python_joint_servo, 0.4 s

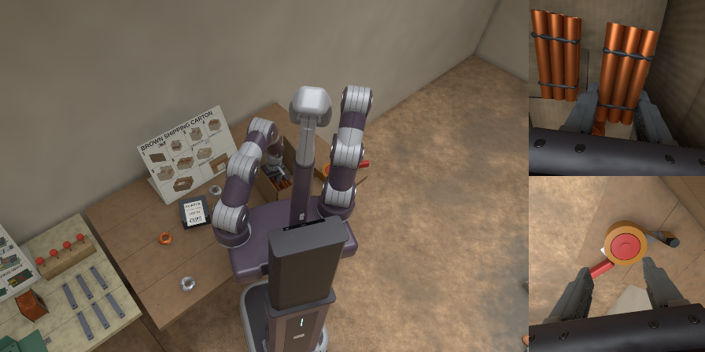R joints 28 14 13 129 1 16 -1, 343 -336 220, 13 -6 -99, 46 89 0, 64. L joints -36 48 25 83 -6 27 53, 397 -45 57, -2 7 -100, -20 98 7, 45. Torso joints 771. Base. Camera -652 250 1494, 60 -15 -78, -25 -97 -1
right.servo_j([0.482, 0.245, 0.224, 2.247, 0.015, 0.278, -0.022])
right.gripper.move(0.064)
left.servo_j([-0.630, 0.834, 0.438, 1.453, -0.097, 0.473, 0.917])
left.gripper.move(0.045)
torso.move(0.771)
base.move(0.000, 0.000, 0.000)

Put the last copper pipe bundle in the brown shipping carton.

right.servo_j([0.481, 0.245, 0.224, 2.247, 0.014, 0.278, -0.020])
left.servo_j([-0.628, 0.836, 0.436, 1.452, -0.093, 0.480, 0.914])
left.gripper.move(0.055)
